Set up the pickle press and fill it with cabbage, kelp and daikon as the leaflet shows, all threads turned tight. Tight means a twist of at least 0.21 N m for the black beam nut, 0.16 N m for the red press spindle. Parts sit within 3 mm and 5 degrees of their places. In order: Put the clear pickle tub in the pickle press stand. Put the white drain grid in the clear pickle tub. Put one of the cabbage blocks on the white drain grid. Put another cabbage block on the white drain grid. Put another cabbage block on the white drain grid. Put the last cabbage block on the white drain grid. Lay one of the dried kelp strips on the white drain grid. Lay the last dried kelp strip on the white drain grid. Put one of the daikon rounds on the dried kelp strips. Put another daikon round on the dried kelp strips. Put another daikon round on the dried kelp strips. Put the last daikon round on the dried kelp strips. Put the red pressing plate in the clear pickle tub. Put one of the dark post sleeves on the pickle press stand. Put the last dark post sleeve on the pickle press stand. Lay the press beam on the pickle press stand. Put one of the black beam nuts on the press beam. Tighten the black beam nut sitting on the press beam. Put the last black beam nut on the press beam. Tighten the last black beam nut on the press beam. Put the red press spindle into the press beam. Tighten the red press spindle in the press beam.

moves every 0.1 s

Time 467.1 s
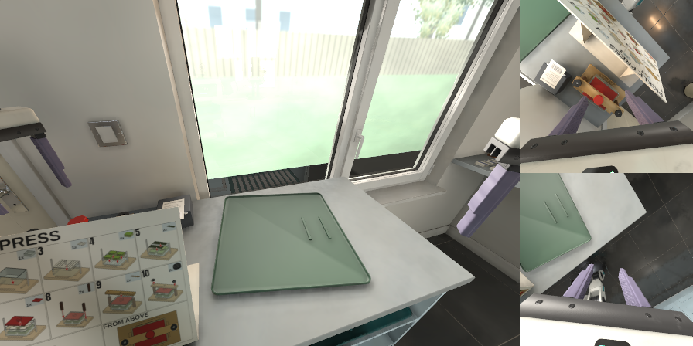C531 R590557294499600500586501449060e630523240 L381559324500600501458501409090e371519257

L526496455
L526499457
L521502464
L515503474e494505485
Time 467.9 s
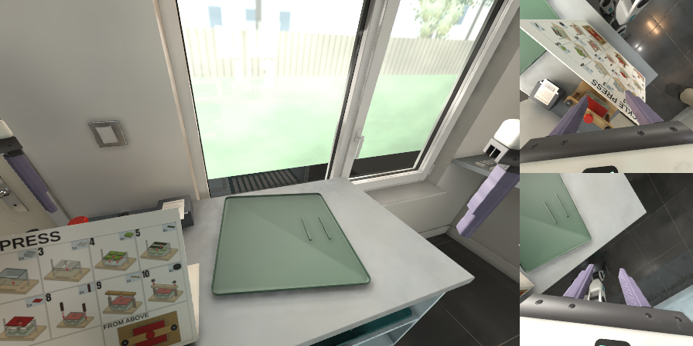C531 R590557294499600500586501449060e630523240 L392559305500600500458500409090e364525243

hold
hold
hold
hold
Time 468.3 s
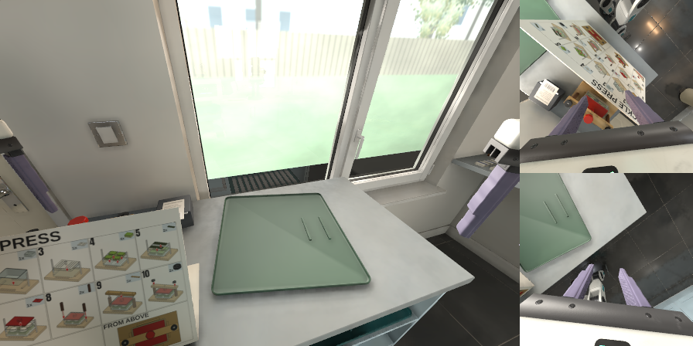C531 R590557294499600500586501449060e630523240 L392559305500600500458500409090e364525243

hold
hold
hold
hold
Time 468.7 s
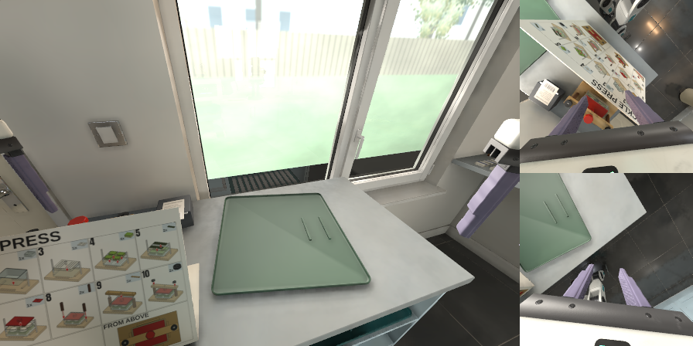C531 R590557294499600500586501449060e630523240 L392559305500600500458500409090e364525243

done
